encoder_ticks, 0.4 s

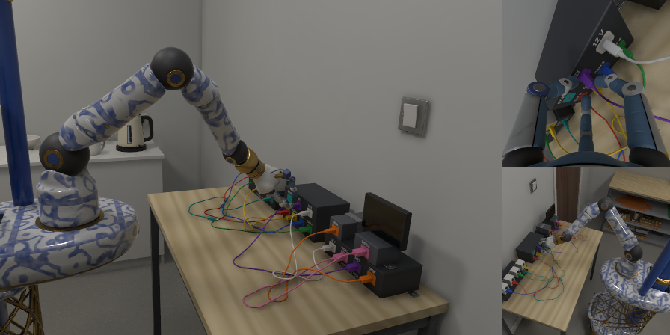R joints 28 46 36 109 41 -26 121, 693 0 108, 75 -1 -66, -66 -2 -75, 30, tips 0 -22 146, 20 11 146, -20 12 146. Torso joints 514. Base. Camera 99 -1051 547, 38 88 -27, 92 -39 4
2363,2571,2460,3283,2516,1756,3425,30,0,-22,146,20,11,146,-20,12,146,514,0,0,2048

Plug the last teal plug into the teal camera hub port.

2395,2517,2503,3392,2505,1698,3477,25,0,-20,145,17,10,145,-17,10,145,514,0,0,2048
